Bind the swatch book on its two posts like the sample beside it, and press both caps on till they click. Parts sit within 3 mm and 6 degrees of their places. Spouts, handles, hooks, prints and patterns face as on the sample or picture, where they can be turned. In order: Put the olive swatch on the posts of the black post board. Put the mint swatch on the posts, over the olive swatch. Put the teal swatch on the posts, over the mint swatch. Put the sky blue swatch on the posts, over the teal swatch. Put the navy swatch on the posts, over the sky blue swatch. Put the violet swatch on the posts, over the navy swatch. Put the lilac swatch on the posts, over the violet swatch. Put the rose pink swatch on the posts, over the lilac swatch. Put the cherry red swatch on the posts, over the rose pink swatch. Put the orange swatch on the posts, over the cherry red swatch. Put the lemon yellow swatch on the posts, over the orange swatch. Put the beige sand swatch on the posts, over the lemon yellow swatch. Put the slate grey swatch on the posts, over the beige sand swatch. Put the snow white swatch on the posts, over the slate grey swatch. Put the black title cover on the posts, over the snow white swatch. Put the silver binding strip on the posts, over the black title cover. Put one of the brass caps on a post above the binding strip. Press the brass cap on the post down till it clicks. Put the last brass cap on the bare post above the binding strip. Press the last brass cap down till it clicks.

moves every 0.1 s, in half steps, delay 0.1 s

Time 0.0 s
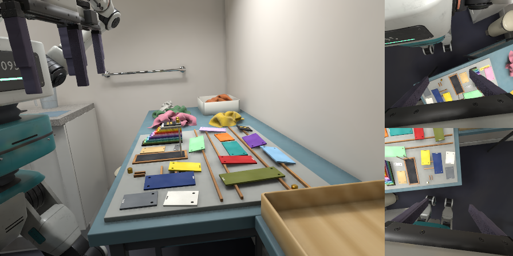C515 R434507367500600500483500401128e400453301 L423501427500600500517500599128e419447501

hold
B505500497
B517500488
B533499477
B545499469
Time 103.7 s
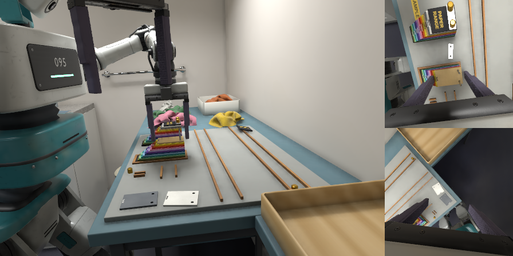C515 R474509352500600500431500427128e436455288 L478554430499600500600501508096e456470499

R497582534500434500500e534528510 L497440579e439488566
R497594538500432500460e537532512 L497458602500500500500e427504577
R497598534500438500476e539538513 L497478614e424524579
R499602528500448500500e536542511 L496486618e422534574
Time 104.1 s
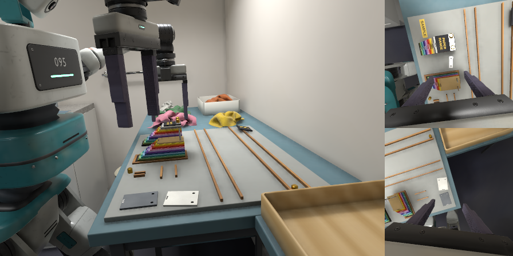C515 R473527359500600500471500404088e444462290 L478542445500600499600500509096e444469512

R498602522500458500500e533542511 L496486618e423538562
R497600517500470500500e530542509 L497486617e426540553
R500594512501480498500e523542508 L498488612e433538543
R501576506501490498500e517534503 L499490592
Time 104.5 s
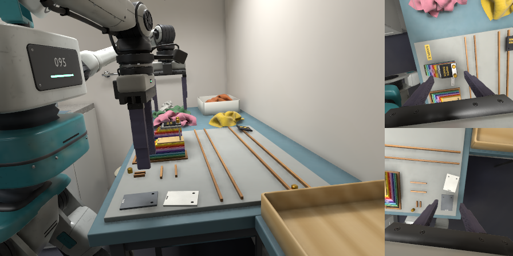C515 R472550364500600499504499400068e452471293 L477539471500600499600500508096e426477527

R499552502500496500500e511524502 L499492566
R500526500e506514502 L499496535
R500508500e501504498
Re499498497
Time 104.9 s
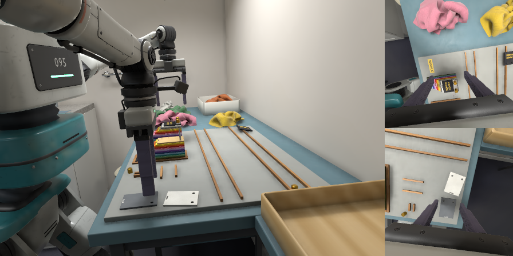C515 R472562365500600499510499400068e455477295 L476537486500600499600501508096e418483532

hold
R500500500
hold
hold
R497522501
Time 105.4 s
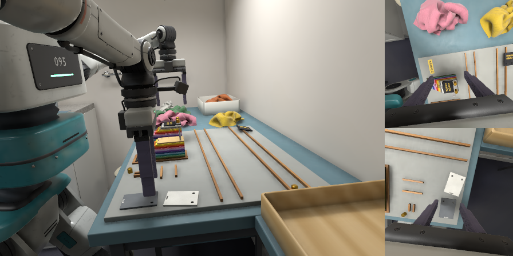C515 R472562365500600499509499400068e455477294 L476537486499600500600501508096e418482531

R496542502502500501500
R497540501
R500524500
R500512500
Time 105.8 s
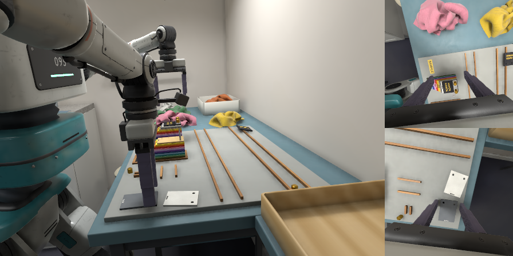C515 R472569365499600500509500400068e456480295 L476537486499600500600501508096e418482531

R500506500
R500504500
hold
hold
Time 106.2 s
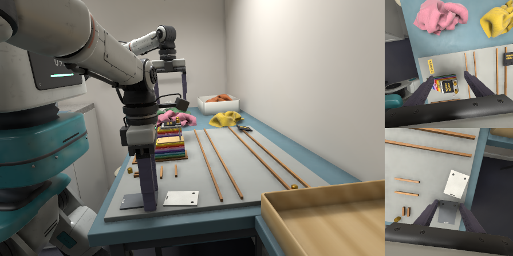C515 R472571365499600500509500400068e456481295 L476537486499600500600501508096e418482531

R500500500500500500478
hold
hold
hold
hold
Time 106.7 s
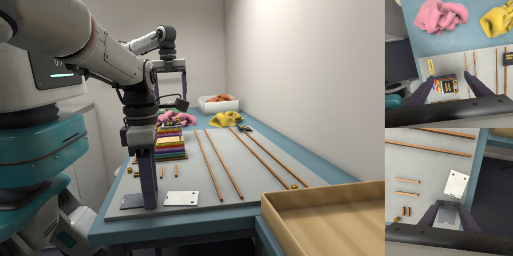C515 R472571365499600500509500400057e456482295 L476537486499600500600501508096e418482531

hold
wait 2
R500478507
R503456518e501472513
R505452548e517468541
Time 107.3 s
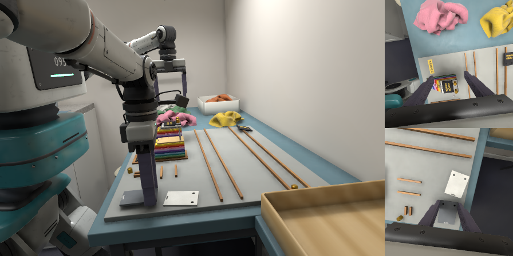C515 R472567366500600500509500400055e456481295 L476537486499600500600501508096e418482531

R507458578e532474570
R511462595
R512468600
R510470604
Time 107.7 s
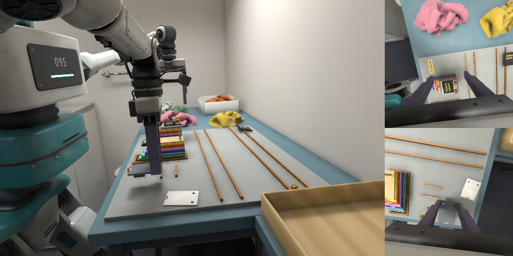C515 R474558384499600499509500400055e462475309 L476537486499600500600501508096e418482531

R510472604
R511472602e511486595
R510470601501502498500
R511470599
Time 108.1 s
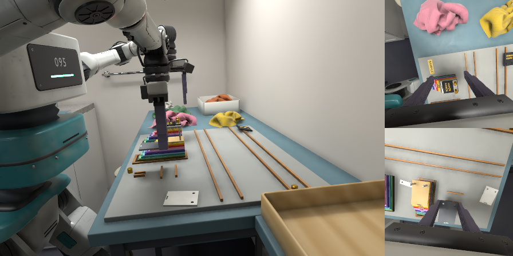C515 R476552407499600499509499400055e467472331 L476537486499600500600501508096e418482531

R511472595
R510480575
R506486551
R502492527
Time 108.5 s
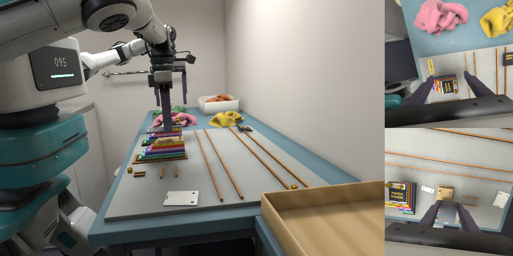C515 R478546425500600499508499400055e466472351 L476537486499600500600501508096e418482531

R502498508
hold
R501500498
hold
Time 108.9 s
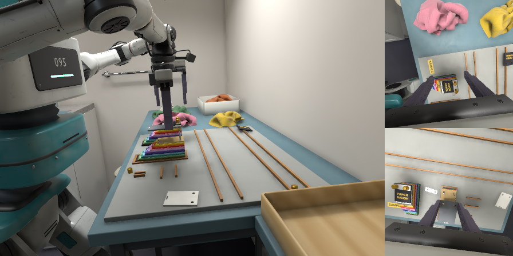C515 R478546428500600500508500400055e465472354 L476537486499600500600501508096e418482531

hold
R515502502
R528504504
R533506507502500501500
R531506508
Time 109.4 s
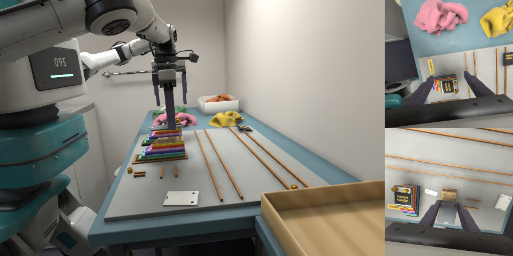C515 R481546428500600500508500400055e465473355 L476537486499600500600501508096e418482531

R518508505
R506510502
R502514501
R500518500
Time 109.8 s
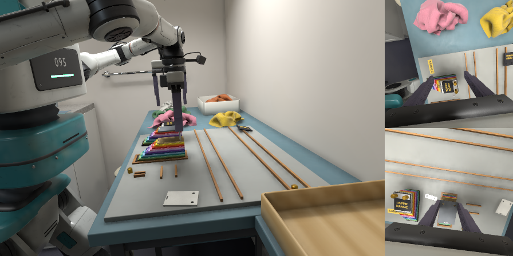C515 R486548429499600501509501400055e466475357 L476537486499600500600501508096e418482531

R500530500
R500538500
R500528500
R500512500500498500513
